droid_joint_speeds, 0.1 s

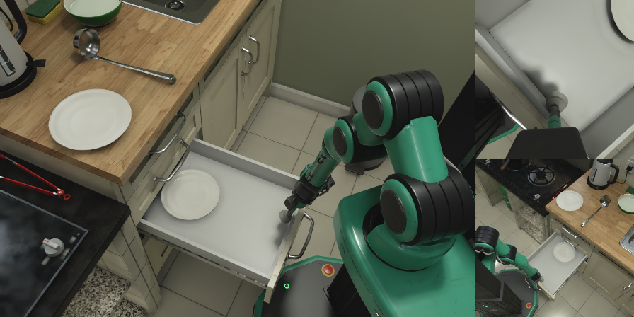R joints 97 60 87 20 52 10 -160, 59 -329 524, 12 -13 -98, 19 -97 15, 40. Torso joints 723. Camera 446 185 1715, -22 -54 -81, -94 35 2

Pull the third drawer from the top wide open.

[0.14, -0.05, 0.19, -0.14, 0.00, 0.02, -0.14, 0.00, 0.000]
